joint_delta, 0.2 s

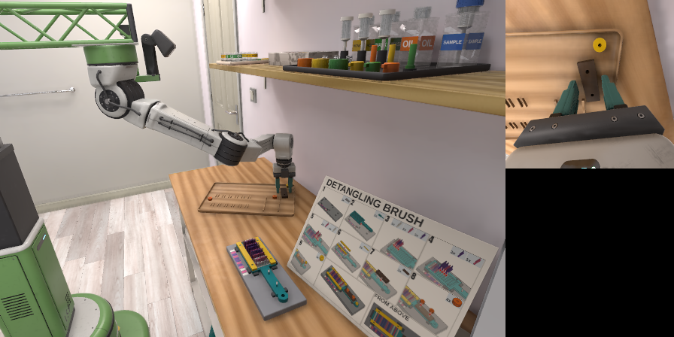R joints 29 62 -93 75 63 -81 159, 919 54 27, 0 0 -100, 94 -34 0, 44. Torso joints 535. Base. Camera 412 -997 620, 30 87 -38, 94 -34 -4

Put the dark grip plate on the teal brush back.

R495494499488496508495500 B500500500
